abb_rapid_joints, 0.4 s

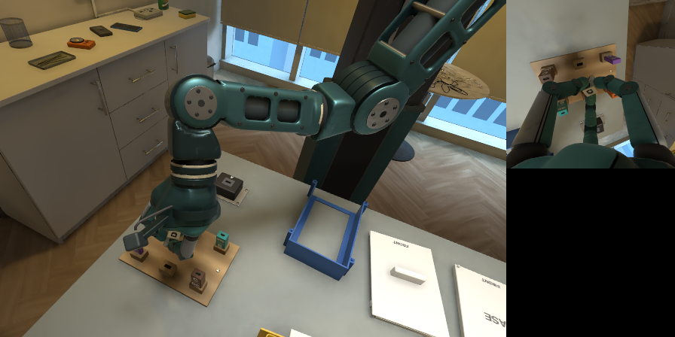R joints 73 21 78 30 -92 80, 244 -440 89, -8 -28 -96, -90 -40 19, 12, tips 0 -13 152, 12 7 151, -15 8 152. Torso joints 827. Base. Camera 503 -362 505, -72 11 -68, 3 99 13
MoveAbsJ [73.4,21.2,78.2,30.2,-92.0,79.9], vmax, fine, tool0;
g_MoveTo 12.2;
Set_thumb [0.0,-12.8,152.1];
Set_index [11.8,6.8,151.2];
Set_middle [-14.5,8.4,152.1];
Set_torso [826.7];
Set_base [0.0,0.0,0.0];

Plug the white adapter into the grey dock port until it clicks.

MoveAbsJ [72.8,10.9,92.9,18.2,-98.3,51.5], vmax, fine, tool0;
g_MoveTo 0.0;
Set_thumb [0.0,6.8,141.1];
Set_index [-9.7,-5.2,136.7];
Set_middle [10.0,-6.6,135.6];
